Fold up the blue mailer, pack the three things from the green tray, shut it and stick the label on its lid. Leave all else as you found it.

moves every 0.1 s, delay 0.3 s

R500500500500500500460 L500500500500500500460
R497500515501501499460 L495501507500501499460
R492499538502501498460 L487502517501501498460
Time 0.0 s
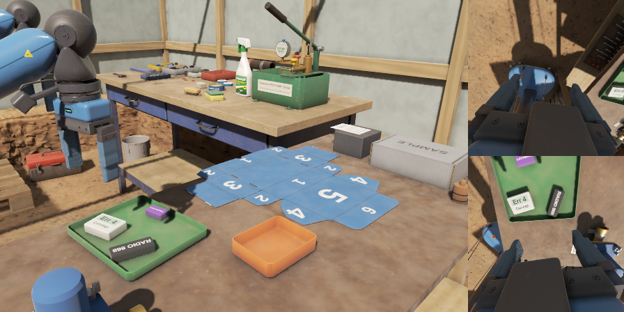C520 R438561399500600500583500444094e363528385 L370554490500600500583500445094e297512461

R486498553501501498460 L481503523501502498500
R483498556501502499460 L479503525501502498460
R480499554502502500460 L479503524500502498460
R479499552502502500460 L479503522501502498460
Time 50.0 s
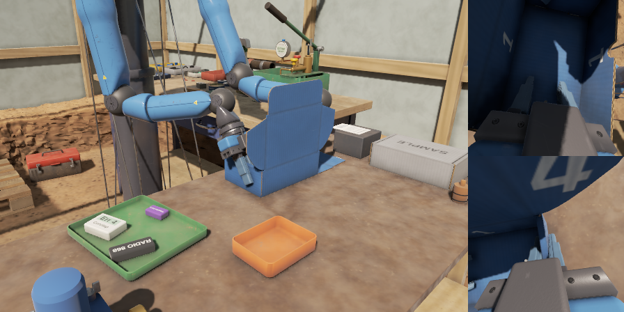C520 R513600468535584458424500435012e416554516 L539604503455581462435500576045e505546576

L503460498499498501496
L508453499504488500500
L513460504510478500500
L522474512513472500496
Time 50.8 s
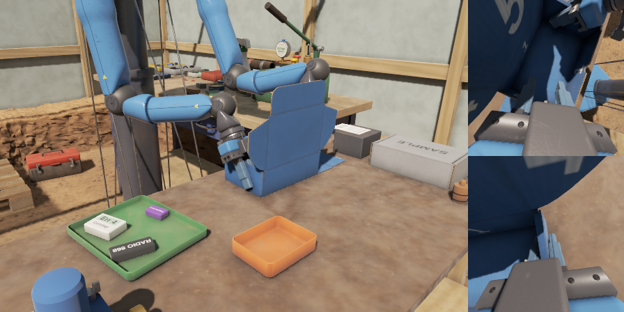C520 R513603469535584459424500435013e417554516 L543583507467585460417493555039e503548579

R502508499 L541507533518463499500
L540512532518463498496
L539518530518464498500
L536526528517466498496
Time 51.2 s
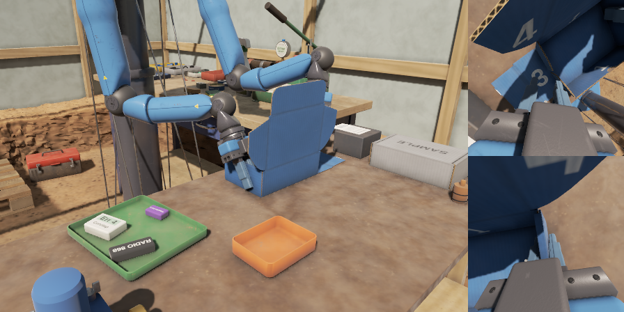C520 R513603469535584459424500435013e416554516 L560582520486594470401486503031e505548581

L532533525515470498500
L523536518509483499496
L515534510
L507527504501500500496
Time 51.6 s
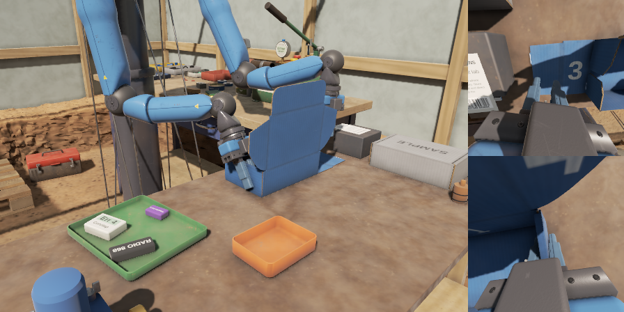C520 R513603469535584459424500435013e417554516 L577590535499600492415495448023e510545580

L502518500500500500500
L500509499500500500496
hold
L501501499500500500497
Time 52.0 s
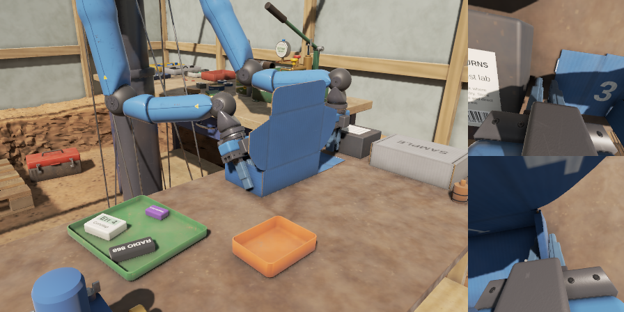C520 R513603469535584459424500435013e416554516 L583603540500600500424500435015e514544579

hold
L501501499500500500497
hold
L501502498
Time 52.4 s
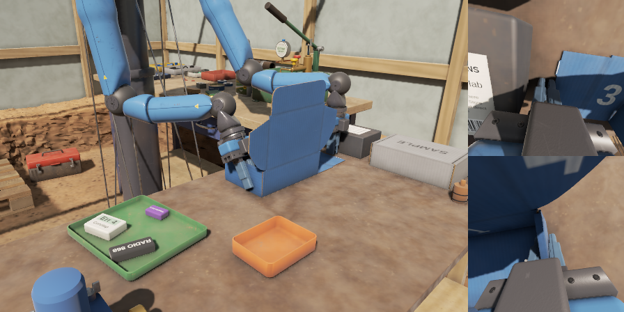C520 R513603469535584459424500435013e417554516 L583605540500600500424500435006e514544579

hold
hold
L501501499
hold
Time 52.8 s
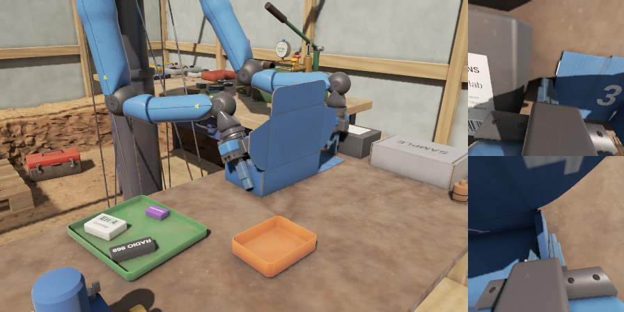C520 R513603469535584459424500435013e417554516 L583606540500600500424500435000e514544579

hold
R501508499499500499490 L499504498
L496507497
L495505496
L495502495
L496496495498500503500
L496489495494500507500
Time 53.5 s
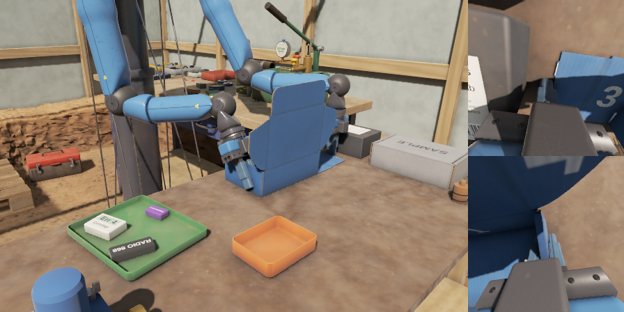C520 R513603469535584459424500435013e417554516 L583607540500600500424500435000e514544579

R501508499 L493481493491500511500
L490477490489500513500
L486481487488500514500
L483486484489500514500
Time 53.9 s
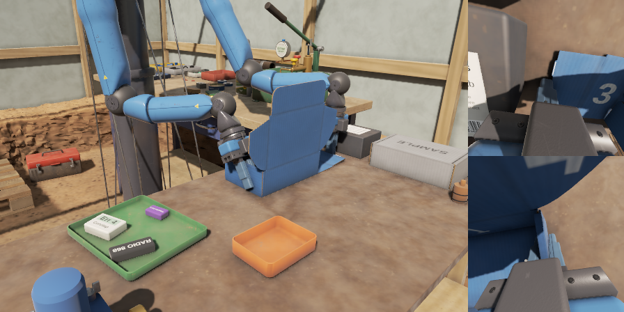C520 R513603469535584459424499435013e417554516 L581604539496600496424495435000e514544580

L481483483488500513500
L483477484486499510540
L484474485485496505540
L483475485485494500540
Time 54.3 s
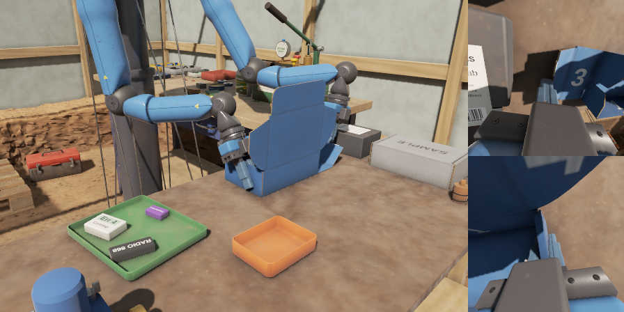C520 R513603469535584459424499435013e417554516 L577595535478596481428471438000e518542581

L480479483484492496540
L478484481484491494540
L476492479485491495533
L476499479485492497500
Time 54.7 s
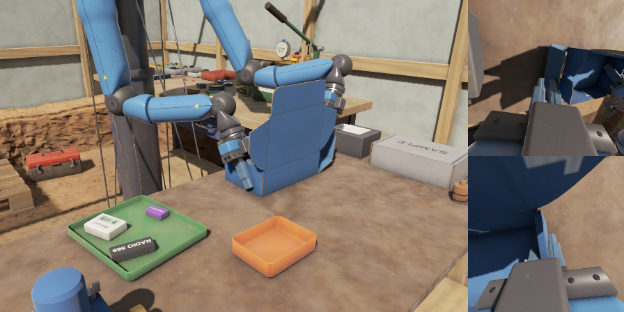C520 R513603469535584459424500435013e416554516 L569584528473587460433453443016e513545584

L477506480487493498500
L479511481489493497500
L482514484493494495500
L486514487496495493500
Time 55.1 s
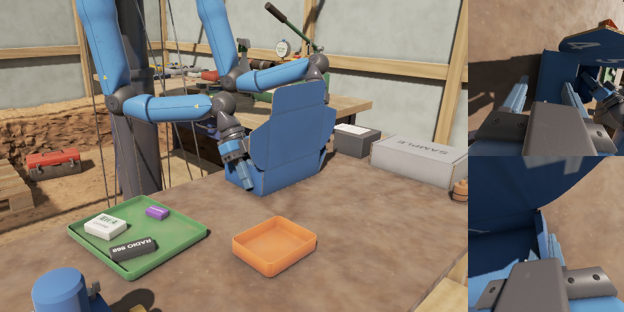C520 R513603469535584459424500434013e417554516 L559580520487577438436445446064e497552591

L493514488500497493500
L498514488504499493500
L498510485508500491500
L497506483511500488500
